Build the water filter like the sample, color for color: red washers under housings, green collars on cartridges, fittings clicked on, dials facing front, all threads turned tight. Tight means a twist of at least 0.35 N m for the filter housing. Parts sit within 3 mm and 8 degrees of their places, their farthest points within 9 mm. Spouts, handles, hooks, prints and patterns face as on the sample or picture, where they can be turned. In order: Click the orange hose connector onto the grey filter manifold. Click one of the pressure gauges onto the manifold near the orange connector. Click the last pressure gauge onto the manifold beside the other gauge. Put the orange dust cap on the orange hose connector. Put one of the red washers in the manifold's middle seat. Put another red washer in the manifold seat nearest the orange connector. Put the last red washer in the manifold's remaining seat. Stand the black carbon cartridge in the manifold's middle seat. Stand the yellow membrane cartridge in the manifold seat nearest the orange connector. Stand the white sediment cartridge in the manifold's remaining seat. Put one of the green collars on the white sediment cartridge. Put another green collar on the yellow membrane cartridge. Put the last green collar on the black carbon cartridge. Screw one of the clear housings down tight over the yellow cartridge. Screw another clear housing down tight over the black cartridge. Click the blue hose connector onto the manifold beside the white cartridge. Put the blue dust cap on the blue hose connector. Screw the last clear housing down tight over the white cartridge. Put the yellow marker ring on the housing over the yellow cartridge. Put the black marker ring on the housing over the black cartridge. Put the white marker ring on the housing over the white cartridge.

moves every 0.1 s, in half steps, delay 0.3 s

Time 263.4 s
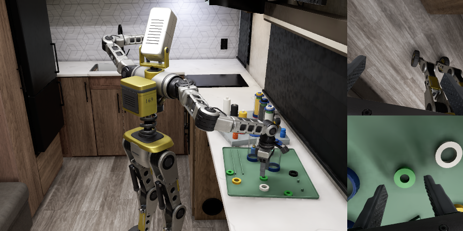C522 R600704580500600500452500412045e533629562 L464642799500600500568500427110e399590769

R500518500500498500500
R499508502
hold
R500500500
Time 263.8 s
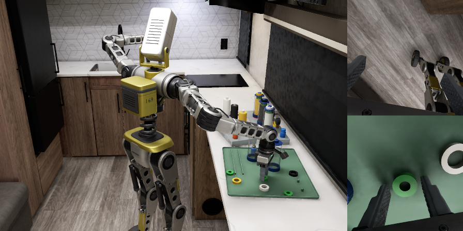C522 R600711580500600500452500412045e536630562 L464642799500600500568500427110e399590769

hold
R500500500500500500482
hold
hold
hold
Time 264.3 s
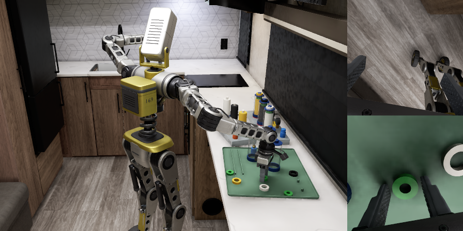C522 R600711580500600500453500412045e536630562 L464642799500600500568500427110e399590769

R500498500
R500484500500500500490
R499464502e488500497
R497434510e483496495
R495410517500496500500e481492494
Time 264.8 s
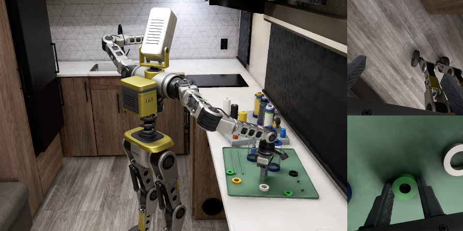C522 R600710580500600500453500412035e535629562 L464642799500600500568500427110e399590769

R493398525499494502500e485490495
R490398535499492502500
R485406550500488500500
R481420565500484500500
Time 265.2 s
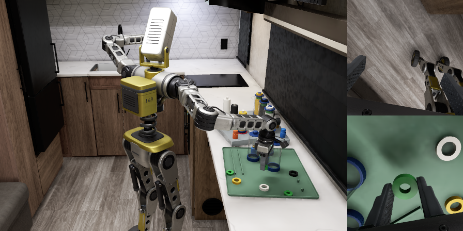C522 R599692584500600500455500411035e531628561 L464642799500600500568500427110e399590769

R477436583499480502500e522496504
R474452595499478502500e531502507
R470462600500478500500e536502511
R470468602502478501500e547496516
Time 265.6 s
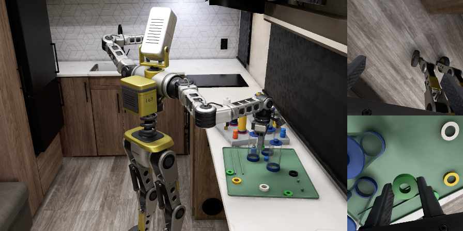C522 R596675597501600500465500406035e533626561 L464642799500600500569500427110e399590769

R471478604502476501500e558494523
R471488606499476502500e565494526
R472492607500476500500e573490536
R472496607502476501500
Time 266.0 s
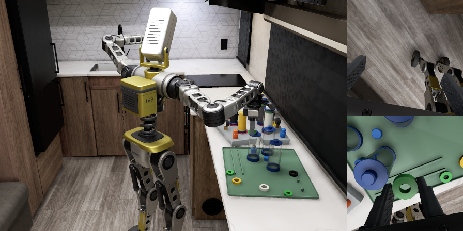C522 R589668619501600500481500402035e543625565 L464642799500600500569500427110e399590769

R476494608502476501500
R478496608502476501500
R480496609500476500500
R485496608500476500500
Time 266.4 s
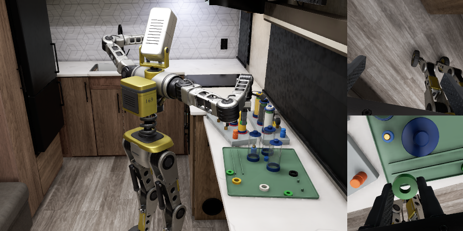C522 R583666642501600500499500400035e560623575 L464642799500600500568500427110e399590769

R488496609502474501500
R490496610502474501500e561484604
R494496611500476500500
R499496610501476498500
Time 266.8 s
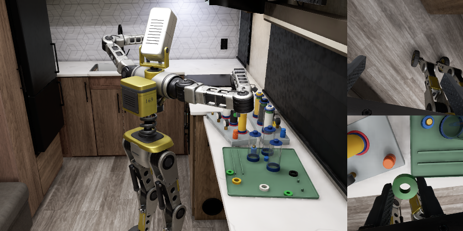C522 R580666665500600500518500402035e577621594 L464642799500600500568500427110e399590769

R499498610502476501500
R501496609502476501500
R501496609502476499500
R502496611502476499500
